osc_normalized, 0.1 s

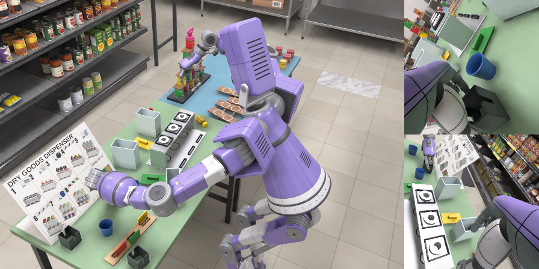R 518 -243 311, 0 0 -100, 64 77 0, 35, tips 15 12 124, 15 81 125, 6 44 74, -10 40 66. L 564 329 52, 30 -2 -95, 8 100 0, 42, tips 15 -7 124, 15 -85 125, 6 -43 74, -10 -40 66. Base. Camera -240 1123 1248, 34 -69 -63, -89 -46 3

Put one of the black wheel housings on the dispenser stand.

[0.000, 0.000, 0.000, 0.000, 0.000, 0.000, 0.28, 0.000, 0.000, 0.000, 0.000, 0.000, 0.000, 0.000, 0.000, 0.000, 0.000, 0.000, 0.000, 0.000, 0.000, 0.000, 0.000, 0.000, 0.000, 0.24, 0.000, -0.007, 0.000, 0.000, 0.019, 0.000, 0.000, 0.000, 0.000, 0.000, 0.000, 0.000, 0.000, 0.000, 0.000]
